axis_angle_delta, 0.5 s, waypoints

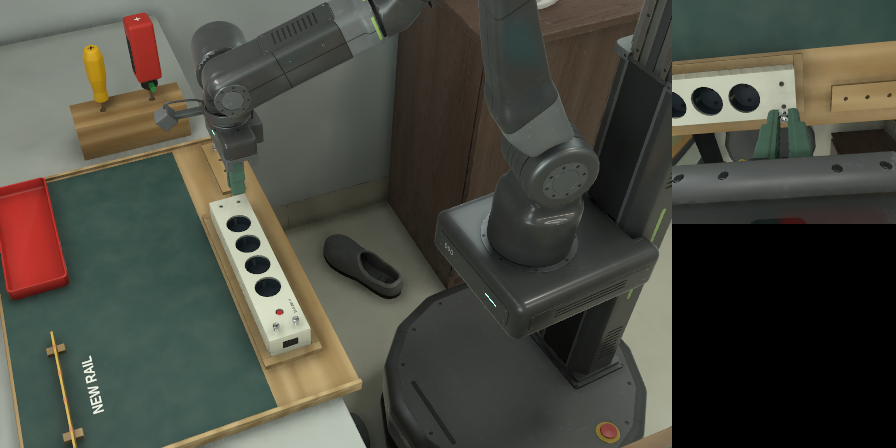R 517 -170 93, 0 0 -100, -7 -100 0, 8. Camera 789 701 910, -32 -63 -71, -89 45 0

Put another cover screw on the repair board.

position: -1.6 -9.8 -1.4; rotation: -0.01 -0.99 0.11 0.1; gripper: 0.0
